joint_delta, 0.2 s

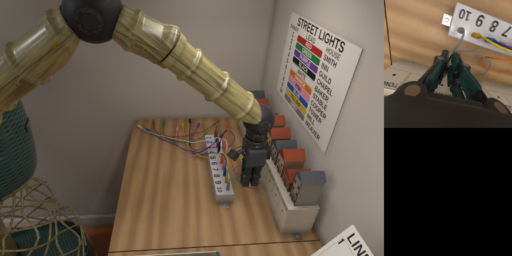R joints 130 12 -4 80 -6 -48 6, 872 -385 88, 2 1 -100, 25 97 1, 10. Torso joints 558. Base. Camera 483 -939 718, 27 79 -55, 95 -32 1

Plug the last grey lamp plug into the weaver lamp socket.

R500500500500500501500491 B500500500
